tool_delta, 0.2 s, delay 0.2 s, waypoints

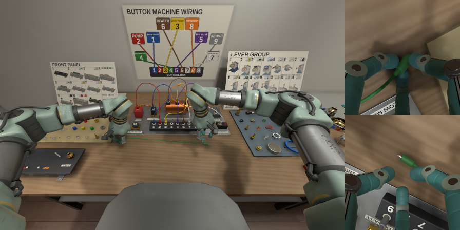R 164 484 374, 28 96 -5, -94 29 16, 23, tips 0 -20 147, 17 10 146, -17 10 147. L -280 533 384, -29 96 -3, -95 -29 -12, 14, tips 0 18 146, 11 -7 145, -11 -7 145. Base. Head 0 42. Camera 549, 0 68 74, 100 0 0

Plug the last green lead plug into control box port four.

R500500500499500501499t500501499i500500500m500500500 L501497474500500500486t500491496i489507494m510506494 B500500500 E500500
